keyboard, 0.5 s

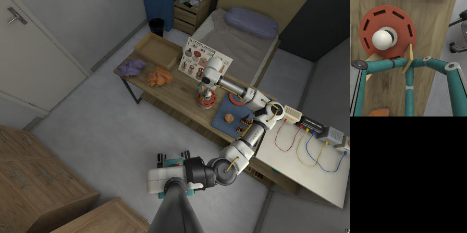R 207 844 502, 2 100 1, -82 2 -58, 1, tips 0 -9 198, 4 4 197, -3 4 197. Base. Camera 1834, 0 93 36, 100 0 0

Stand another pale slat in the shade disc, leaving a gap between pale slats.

> a5 f11 s4 z24
